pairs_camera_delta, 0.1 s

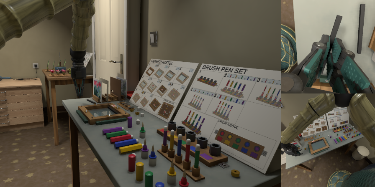R -350 -5 1227, -1 98 21, 96 -4 28, 7. Camera 1124, 2 -98 -21

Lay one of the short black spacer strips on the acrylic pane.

position x=+37 y=+7 z=-44 rotation rx=-0.3 ry=+13.5 rz=+3.1 grip=-7
